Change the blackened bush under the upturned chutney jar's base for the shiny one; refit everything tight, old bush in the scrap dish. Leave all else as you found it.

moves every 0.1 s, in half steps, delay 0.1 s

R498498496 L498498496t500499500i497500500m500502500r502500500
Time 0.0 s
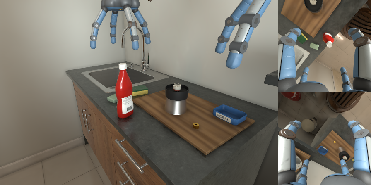C524 R566514328500600500454500589195t500390679i609500679m500609679r391500679e578451224 L485515403500600500546500411195t500610679i610500679m500390679r390500679e387451368

Lt500494501m500503500r509500502
Lt500468509i496500500m500503500r520500506
Lt500468508i495500500m500504500r520500505
Lt500468506i495500500m500505500r520500504
Lt500464499i494500500m500505500r521500502
Lt500461494i494500500m500506500r521500501
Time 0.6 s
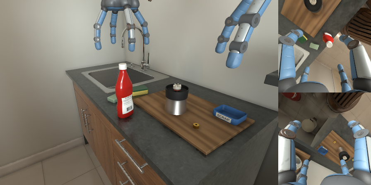C524 R566514328500600500454500589195t500390679i609500679m500609679r391500679e578451224 L485515403500600499546500411156t500573687i602500679m500397679r414500684e387451368

Lt500461490i493500500m500506500r520500500
Lt500463485i493500500m500507500r520500499
Lt500466480i493500500m500507500r520500498
Lt500471481m500506499r520500497
Lt500477486m500504500r520500496
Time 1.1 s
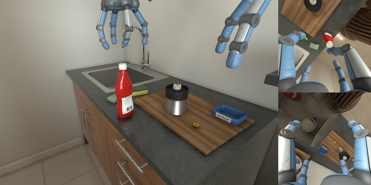C524 R566514328500600500454500589195t500390679i609500679m500609679r391500679e578451224 L485515403500600499546500411092t500517671i593500679m500406679r442500684e387451368

Lt500482490r519500495
Lt500484490r519500494
Lt500484488r518500493
Lt500484487r518500492
L498496494t500484481r517500491
